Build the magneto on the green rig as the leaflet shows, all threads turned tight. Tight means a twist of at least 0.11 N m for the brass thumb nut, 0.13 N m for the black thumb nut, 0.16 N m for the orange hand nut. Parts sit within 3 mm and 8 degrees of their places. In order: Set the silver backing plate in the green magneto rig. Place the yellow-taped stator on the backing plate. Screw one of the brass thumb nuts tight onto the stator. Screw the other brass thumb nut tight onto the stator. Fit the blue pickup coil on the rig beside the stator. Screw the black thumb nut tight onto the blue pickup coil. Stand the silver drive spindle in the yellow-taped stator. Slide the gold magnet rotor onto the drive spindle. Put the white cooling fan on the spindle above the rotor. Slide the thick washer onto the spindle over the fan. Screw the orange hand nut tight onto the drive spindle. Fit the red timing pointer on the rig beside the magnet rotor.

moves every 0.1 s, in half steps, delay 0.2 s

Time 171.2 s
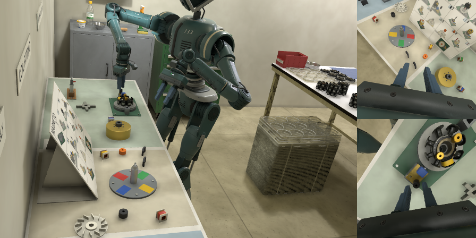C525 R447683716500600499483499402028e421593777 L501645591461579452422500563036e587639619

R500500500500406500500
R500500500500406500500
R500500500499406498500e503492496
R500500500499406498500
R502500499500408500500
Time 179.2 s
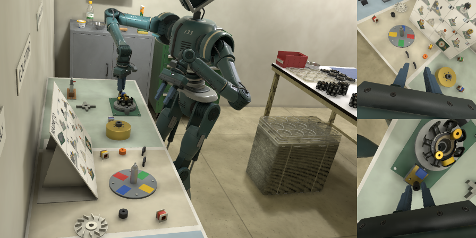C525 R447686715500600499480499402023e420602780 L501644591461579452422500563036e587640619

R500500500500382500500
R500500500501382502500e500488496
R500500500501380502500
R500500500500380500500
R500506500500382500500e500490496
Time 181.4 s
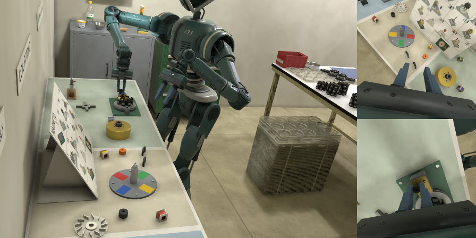C525 R447688715500600499599500483017e420600778 L501644591461579452422500563036e587639619

R502500499499618498500e500510504
R502500499499620498500
R502500499500620500500
R502500499499618498500
R502500499499618498500e500508504
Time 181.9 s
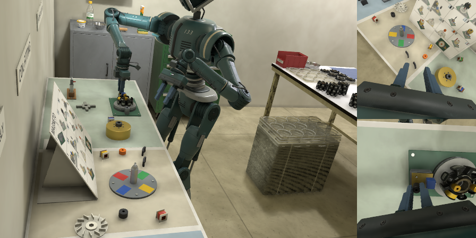C525 R447688715499600499530499405017e420603779 L501644591461579452422500563036e587640619

R502500499500618500500
R502500499500620500500
R502500499497618499500
R502500499497618499500e501510506
R502500499500618500500
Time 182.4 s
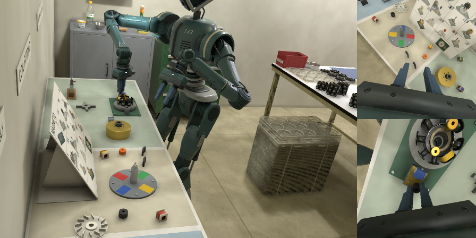C525 R447688716500600500429499430017e420606781 L501644591461579452422500563036e588639619

R502500499500618500500
R501498497500618500500
R501500497500620500500
R501500497498620501500e501512506
R501500497498620501500
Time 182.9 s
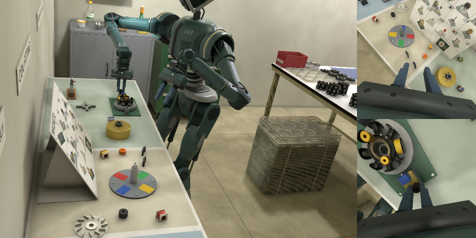C525 R447688716500600499405500531017e420610782 L501644591461579452422500563036e587640619

R501500497500620500500e500508504
R501498497499620498500
R501498497497618499500
R501500497498618501500
R501498497500620500500e501510502
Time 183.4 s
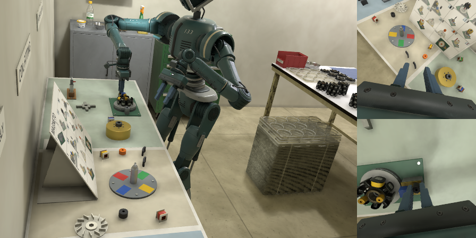C525 R447688716500600499485501599017e421613783 L501645591461579452422500563036e587639619

R501498497499620498500
R502498499498592501500
R502498499500546500500
hold
hold
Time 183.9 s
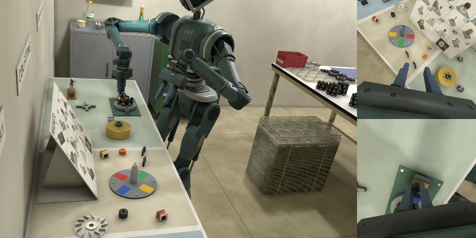C525 R447689716500600499572501570017e421616784 L501644591461579452422500563036e587639619

R502498499499500498510
R502498499499500498506
R500500500500500500500
hold
R498500501500492500500
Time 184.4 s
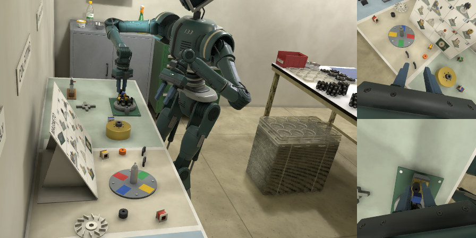C525 R447688715500600499573501568023e421616784 L501644591461579452422500563036e587639619

R500490500500450500500
R500482500500408500500e497476495
R500486500500386500500e497476495
R500494500500382500500e498484496
R498500501500382500500
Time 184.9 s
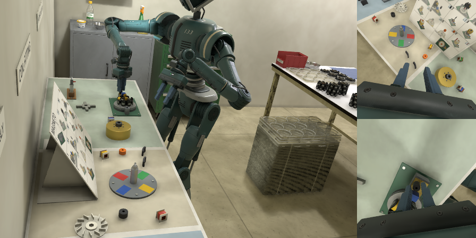C525 R447686715500600499536501593023e421613784 L501644591461579452422500563036e587639619

R498500501500382500500
R500500500500382500500e498488496
R500500500498380501500
R500500500498382501500e499482494
R500500500500382500500
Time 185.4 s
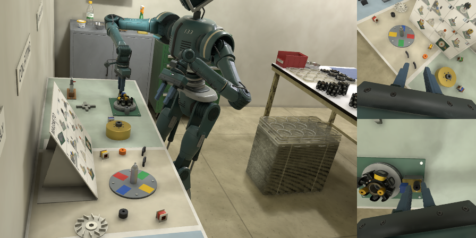C525 R447686715500600499433501575023e421610783 L501645591461579452422500563036e587639619

R500500500501380502500
R500500500500380500500
R500500500500382500500e498486496
R500500500500382500500
R501500502500382500500
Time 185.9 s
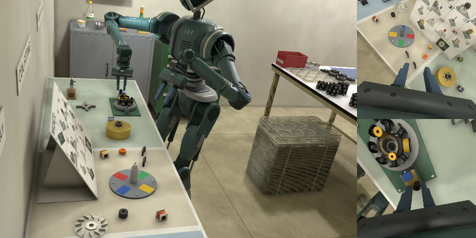C525 R447686715500600499403500474023e420606782 L501645591461579452422500563036e587639619

R500500500500382500500e500488496
R500500500500382500500
R500500500500382500500
R500500500500382500500e500488496
R500500500500382500500
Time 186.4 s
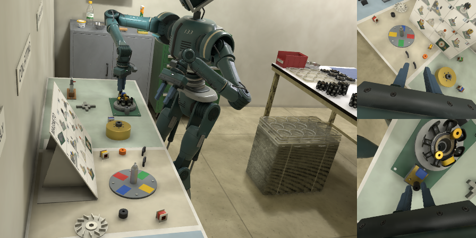C525 R447686715500600499478499402023e420604781 L501644591461579452422500563036e587639619

R500500500500380500500
R498500501500382500500e501490497
R500500500500382500500
R500502500500382500500e500488496
R500510500500380500500
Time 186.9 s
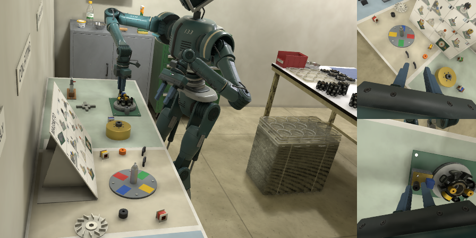C525 R447686716500600499577499436023e420601780 L501645591461579452422500563036e587640619

R500518500501388502500
R500514500500430500500
R500504500500474500500
hold
hold
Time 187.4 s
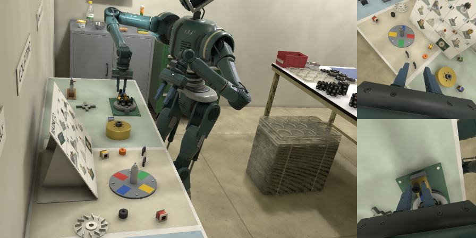C525 R447688715500600499599500516023e420601778 L501645591461579452422500563036e587640619

R500500500500502500477
hold
hold
hold
R500500500500508500500
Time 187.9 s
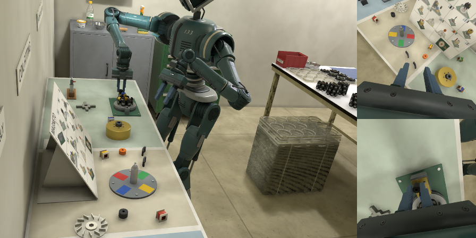C525 R447688715500600499599500517017e420601778 L501644591461579452422500563036e587640619

R500500500500548500500e500502500
R500500500500592500500
R500500500500614500500
R500500500500618500500e500510504
R502500499500618500500
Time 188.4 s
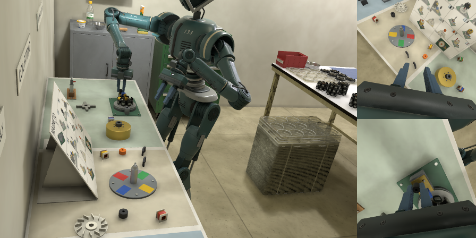C525 R447688715500600499596500472017e420602779 L501644591461579452422500563036e587639619

R502500499500618500500
R502500499500620500500e499508503
R502500499500620500500
R502500499500618500500
R502500499500618500500
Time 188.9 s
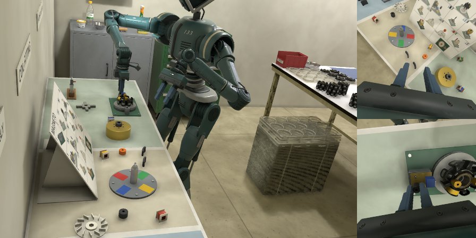C525 R447688716500600499518499402017e420605780 L501644591461579452422500563036e587639619

R502500499500618500500e500510504
R502500499500620500500
R502500499500620500500
R502500499500620500500
R502500499500618500500e501510502
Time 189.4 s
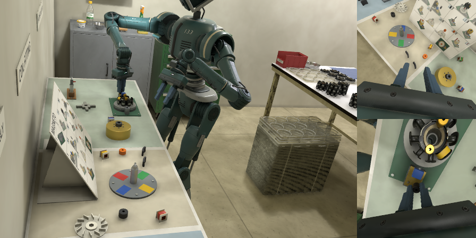C525 R447688716500600499421499439017e420609782 L501644591461579452422500563036e587639619

R501500497499618498500
R501500497497618499500
R501500497498620501500
R501500497500620500500e501510502
R501500497499620498500
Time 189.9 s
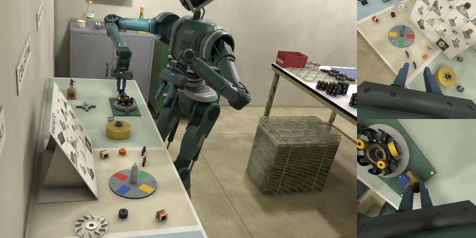C525 R447688716500600499409500542017e421612783 L501644591461579452422500563036e587639619

R501500497500620500500
R501500497500620500500
R501500497498618501500e502512504
R501500497498618501500
R501500497499618498500
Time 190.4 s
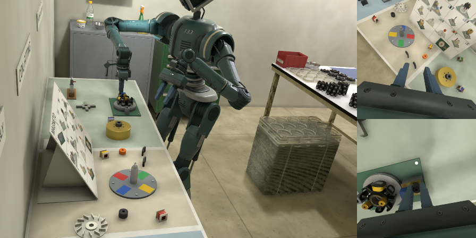C525 R447689716500600499497501600017e421616784 L501644591461579452422500563036e587639619

R501500497499612498500e502510504
R502500499498570501500
R502500499498526501500
hold
hold
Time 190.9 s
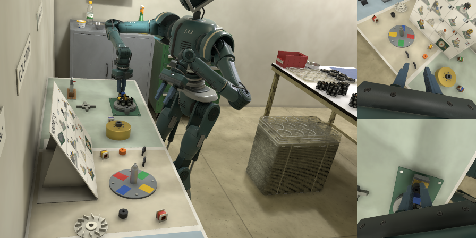C525 R447689716500600499574501567017e422618785 L501644591461579452422500563036e587639619

R502500499499498498510
R502500499499498498507
hold
hold
R500498500500492500500
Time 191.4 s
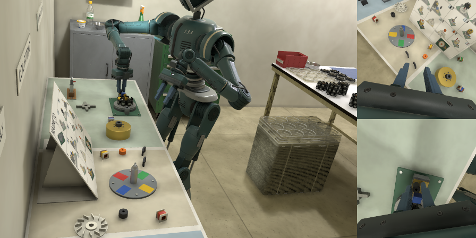C525 R447689715500600499574500567024e422618785 L501644591461579452422500563036e587639619

R500490500500452500500
R500482500498406501500
R498486501499386503500
R498496501501382502500e497478493
R500500500500380500500
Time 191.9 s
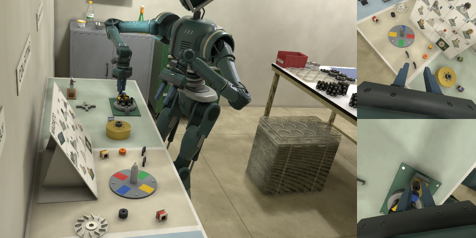C525 R447686715500600498537502593024e421616785 L501644591461579452422500563036e587639619

R500500500500382500500
R500500500500382500500
R500500500500380500500
R500500500500382500500e497482495
R500500500500382500500
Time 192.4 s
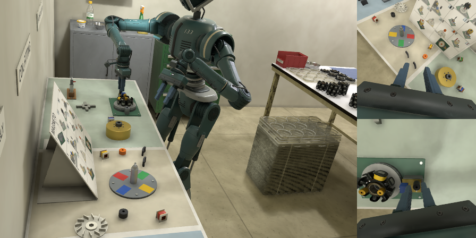C525 R447686716500600499434501575024e421612784 L501644591461579452422500563036e587639619

R500500500501380502500
R500500500500380500500
R500500500500382500500e498484496
R500500500500382500500
R500500500500380500500
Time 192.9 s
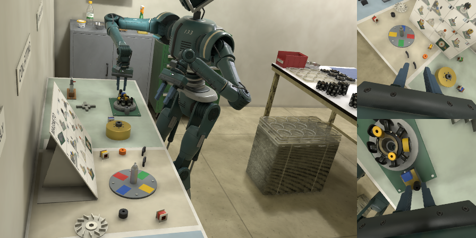C525 R447686716500600499403500475024e420609782 L501644591461579452422500563036e587639619

R500500500500380500500
R500500500500382500500e499486494
R500500500500382500500
R498500501500382500500
R500500500500380500500
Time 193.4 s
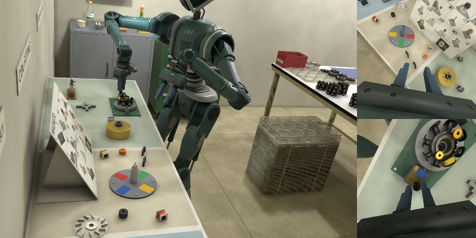C525 R447686716500600499478499402024e420605781 L501644591461579452422500563036e587639619

R500500500500382500500e500486496
R500500500500382500500
R499498498500382500500
R500502500500380500500e500488496
R500510500501382502500
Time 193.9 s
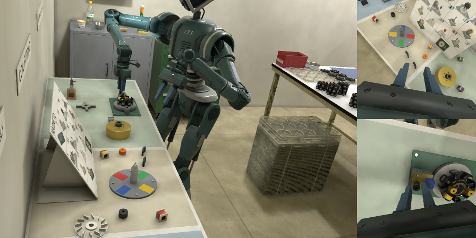C525 R447686716500600499577499436024e420603780 L501644591461579452422500563036e587640619

R500518500501388502500
R500514500500430500500
R500506500500474500500
R500500500
hold
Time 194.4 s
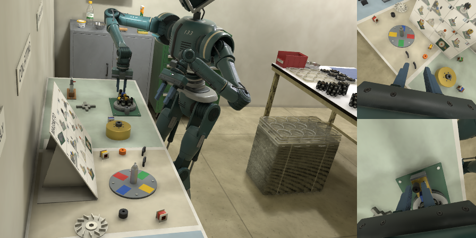C525 R447689715500600499599500516024e420602779 L501644591461579452422500563036e587640619

R500500500500502500477
hold
hold
hold
R500500500500508500500
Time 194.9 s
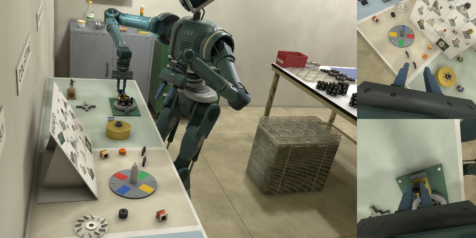C525 R447689715500600499599501516017e420602779 L501644591461579452422500563036e587640619

R500500500500548500500e500502500
R500500500499592498500
R500500500499614498500
R502500499499618498500e499508507
R502500499499618498500
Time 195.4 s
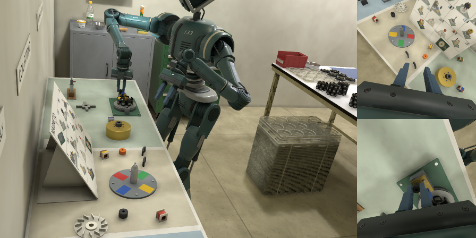C525 R447689715499600499596500472017e420604780 L501644591461579452422500563036e587640619

R502500499499618498500
R502500499499620498500
R502500499499620498500
R502500499499618498500e501510506
R502500499497618499500
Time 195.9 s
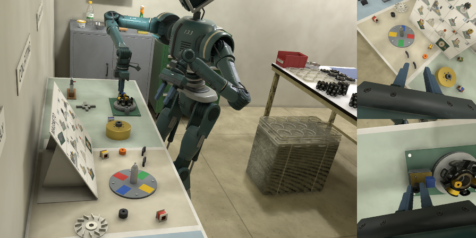C525 R447689716500600499518500402017e420608781 L501644591461579452422500563036e587640619

R502500499498620501500
R502500499500618500500e500510504
R502500499499618498500
R502500499497618499500
R501500497498620501500
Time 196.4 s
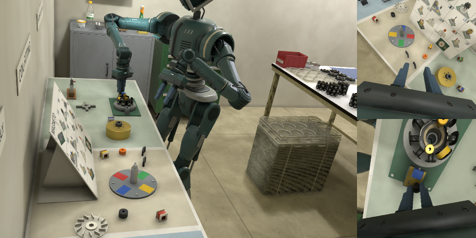C525 R447689716500600500421500439017e420610782 L501645591461579452422500563036e587640619

R501500497500620500500e501510502
R501500497500620500500
R501500497500618500500
R501500497500618500500
R501500497500618500500e502514504
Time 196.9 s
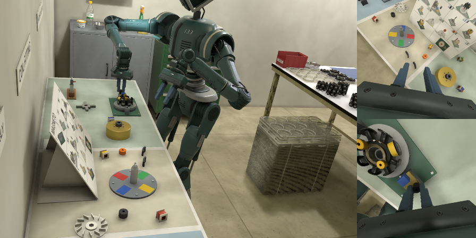C525 R447689716500600499410500543017e421614784 L501644591461579452422500563036e587639619

R501500497500618500500
R501500497500620500500
R501500497500620500500e501508502
R501500497500618500500
R501500497500618500500
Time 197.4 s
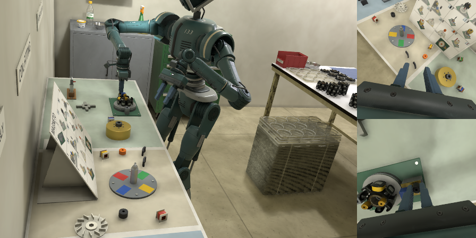C525 R447689716500600499497501600017e422618785 L501644591461579452422500563036e587639619

R501500497500610500500
R501500497500570500500
R502500499498526501500
hold
hold
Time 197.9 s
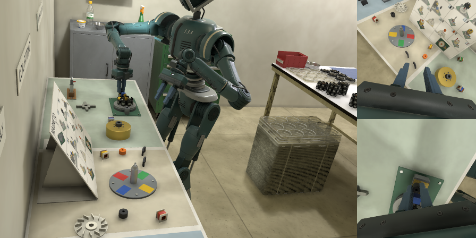C525 R447689716500600499574501568017e422621786 L501644591461579452422500563036e587639619

R502500499500500500510
R502500499500500500506
hold
hold
R500498500500490500500
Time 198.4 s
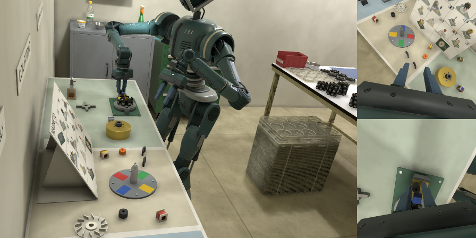C525 R447689715500600499574501567023e422621785 L501644591461579452422500563036e587639619

R500490500500450500500
R500482500500408500500e495474498
R498486501500388500500
R498494501500384500500
R500500500500384500500
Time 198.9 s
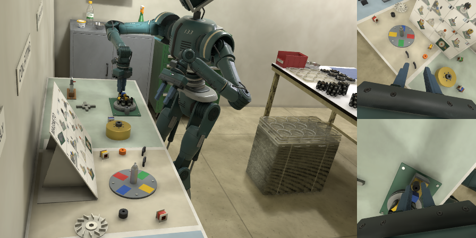C525 R447686715500600499537501593023e422617785 L501644591461579452422500563036e587639619

R499500498500382500500e497486495
R500500500500382500500
R500500500498384501500
R501500502500384500500e497482495
R500500500500382500500
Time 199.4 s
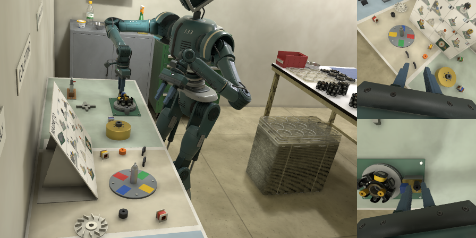C525 R447686715500600499435501576023e421615785 L501644591461579452422500563036e587639619

R499500498500382500500
R500500500500382500500
R500500500500384500500
R500500500500384500500e498486496
R500500500500384500500
